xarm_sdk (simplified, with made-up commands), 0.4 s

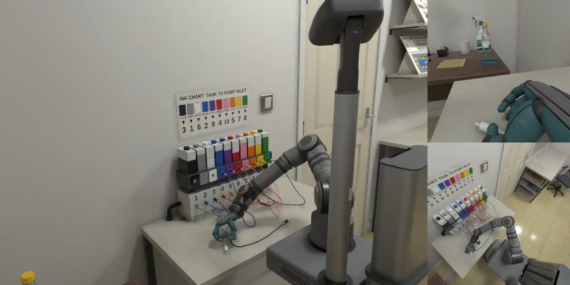R 357 209 30, -61 39 -69, 54 84 0, 12, tips 15 22 91, 14 57 92, 6 37 62. Base. Camera -465 825 696, 79 -56 -26, -59 -81 -5
arm.set_servo_cartesian([357.1, 208.9, 29.7, -179.8, -46.6, 146.8])
arm.set_gripper_position(125)
arm.move_thumb(14.5, 22.4, 90.6)
arm.move_index(14.1, 57.2, 92.1)
arm.move_middle(5.6, 36.5, 62.4)
base.move(0.0, 0.0, 0.0)

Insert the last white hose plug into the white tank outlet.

arm.set_servo_cartesian([356.1, 209.5, 23.7, -179.8, -46.8, 147.2])
arm.set_gripper_position(127)
arm.move_thumb(14.6, 22.3, 90.6)
arm.move_index(13.9, 57.1, 92.1)
arm.move_middle(5.6, 36.6, 62.2)
